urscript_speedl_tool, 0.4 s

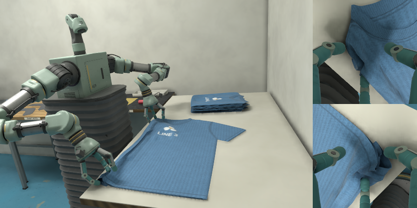R -237 440 720, 53 83 -18, -78 56 28, 70, tips 0 -43 146, 37 21 146, -37 22 147. L -52 440 1258, 23 97 -8, 91 -24 -33, 71, tips 0 44 146, 38 -22 146, -38 -22 146. Base. Camera 471, -3 27 96, 99 12 0

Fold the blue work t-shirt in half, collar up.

speedl(in_tool([0.004, -0.032, -0.056, -0.20, 0.01, 0.00]), a=5) # right
rq_move(129) # right
set_thumb([0.000, 0.000, 0.000]) # right
set_index([0.000, 0.000, 0.000]) # right
set_middle([0.000, 0.000, 0.000]) # right
speedl(in_tool([0.001, 0.015, -0.060, 0.08, 0.00, 0.00]), a=5) # left
rq_move(129) # left
set_thumb([0.000, 0.000, 0.000]) # left
set_index([0.000, 0.000, 0.000]) # left
set_middle([0.002, 0.003, 0.001]) # left
set_base([0.000, 0.000, 0.000])
